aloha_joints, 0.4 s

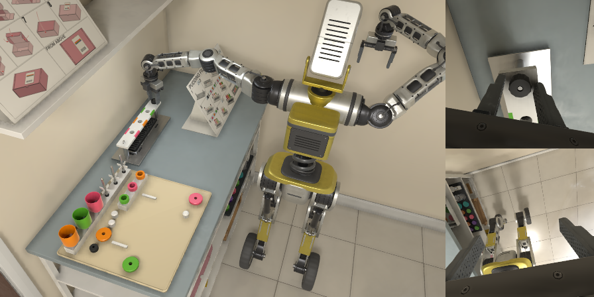R joints 144 40 -112 101 -48 98 -124, 366 -171 415, 0 0 -100, 0 -100 0, 110. L joints 94 63 106 42 -106 -79 -122, 128 776 124, 0 0 -100, -33 -94 0, 42. Torso joints 427. Base. Camera -1166 -34 1250, 68 23 -70, 34 -94 2
[1.641, 1.092, 1.847, 0.729, -1.848, -1.372, -2.126, 0.38, 2.519, 0.695, -1.954, 1.770, -0.836, 1.707, -2.158, 1.00, 0.427, 0.000, 0.000, 0.000]

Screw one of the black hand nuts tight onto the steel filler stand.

[1.568, 1.086, 1.831, 0.729, -1.764, -1.400, -1.260, 0.02, 2.517, 0.698, -1.956, 1.776, -0.839, 1.702, -2.156, 1.00, 0.429, 0.000, 0.000, 0.000]
